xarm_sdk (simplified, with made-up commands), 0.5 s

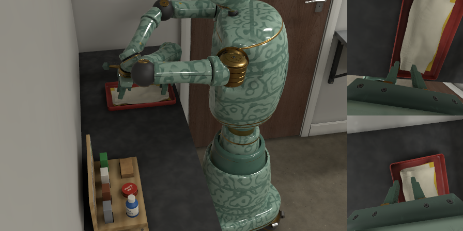R 535 81 911, 30 -11 -95, 30 -93 20, 31. L 358 25 910, 18 -14 -97, 29 -94 19, 31. Base. Camera 126 1614 2047, 9 -78 -63, -99 -12 0
right.set_servo_cartesian([535.3, 81.0, 911.4, 167.9, -14.1, 20.6])
right.set_gripper_position(240)
left.set_servo_cartesian([358.0, 25.2, 909.9, 169.2, -7.1, 18.6])
left.set_gripper_position(242)
base.move(0.0, 0.0, 0.0)

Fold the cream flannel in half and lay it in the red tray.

right.set_servo_cartesian([534.4, 80.9, 892.6, 167.7, -14.1, 20.8])
left.set_servo_cartesian([357.6, 25.0, 890.7, 168.7, -7.0, 18.7])
base.move(-0.1, 0.1, 0.0)
